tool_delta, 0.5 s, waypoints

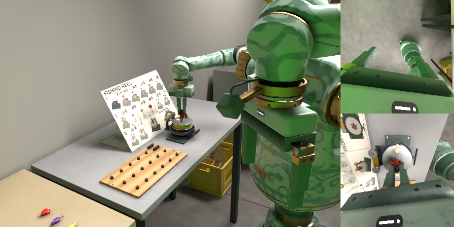R 34 532 1333, 0 100 0, 95 0 -31, 14. L 141 269 393, 0 100 0, -29 0 96, 110. Base. Camera 670, -1 38 92, 100 4 0

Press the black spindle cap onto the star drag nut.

R500500497500500500515 L500499500 B500500500
